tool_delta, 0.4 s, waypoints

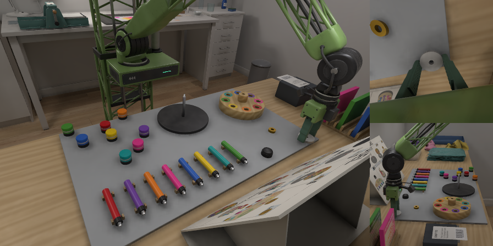R 424 429 567, 0 100 0, 83 0 55, 48. Base. Camera 442, 3 57 82, 100 -6 0

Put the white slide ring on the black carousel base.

R513487477500500500490
